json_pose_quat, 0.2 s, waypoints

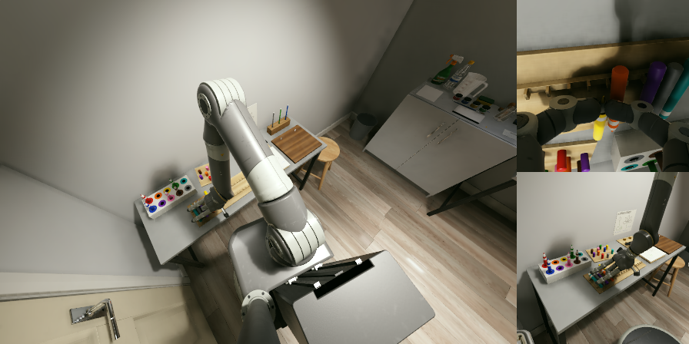R 432 220 784, 29 28 -92, -21 95 22, 3, tips 0 -14 159, 30 125 157, 0 12 161, -30 120 161. Base. Camera 3 129 1702, 48 -21 -85, -40 -92 0
{"arm": {"position": [0.432, 0.220, 0.784], "rotation": [0.161, -0.088, 0.975, 0.128], "gripper": 0.003, "thumb": [0.000, -0.014, 0.159], "index": [0.030, 0.125, 0.157], "middle": [0.000, 0.012, 0.161], "ring": [-0.030, 0.120, 0.161]}, "base": [0.000, 0.000, 0.000]}

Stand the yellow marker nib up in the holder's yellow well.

{"arm": {"gripper": 0.000, "thumb": [0.000, -0.013, 0.157], "index": [0.030, 0.121, 0.160], "middle": [0.000, 0.008, 0.158], "ring": [-0.030, 0.121, 0.160]}}
